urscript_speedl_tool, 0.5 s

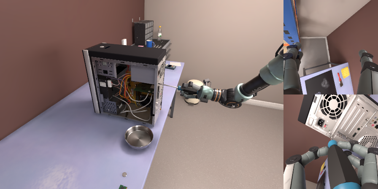R 189 352 632, -95 -4 32, 14 85 51, 10, tips 0 -11 128, 12 21 130, -12 11 127. L -422 -46 -550, -61 73 -30, -76 -43 49, 126, tips 0 75 145, 12 -74 147, -12 -74 147. Camera 631, 0 52 85, 100 -1 0

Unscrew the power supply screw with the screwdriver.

speedl(in_tool([0.007, -0.001, 0.000, -0.01, 0.02, -2.11]), a=5) # right
rq_move(255) # right
set_thumb([0.000, 0.000, 0.000]) # right
set_index([0.000, 0.000, 0.000]) # right
set_middle([0.000, 0.000, 0.000]) # right
speedl(in_tool([0.000, 0.000, 0.000, 0.00, 0.00, 0.00]), a=5) # left
rq_move(0) # left
set_thumb([0.000, 0.000, 0.000]) # left
set_index([0.000, 0.000, 0.000]) # left
set_middle([0.000, 0.000, 0.000]) # left
